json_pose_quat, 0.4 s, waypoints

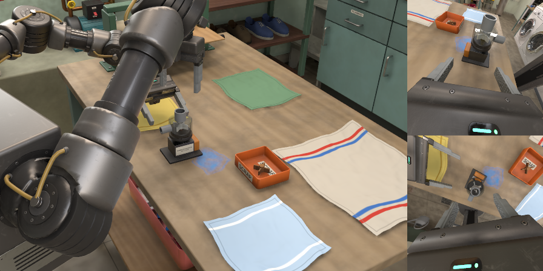R 558 6 205, 0 0 -100, 33 -94 0, 81. L 595 92 64, -28 -86 -42, -95 30 1, 94. Camera -175 -752 736, 62 57 -54, 68 -73 1
{"right": {"position": [0.558, 0.006, 0.205], "rotation": [0.001, -0.986, -0.168, 0.001], "gripper": 0.081}, "left": {"position": [0.595, 0.092, 0.064], "rotation": [0.436, 0.499, -0.679, 0.315], "gripper": 0.094}}

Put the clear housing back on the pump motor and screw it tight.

{"done": true}
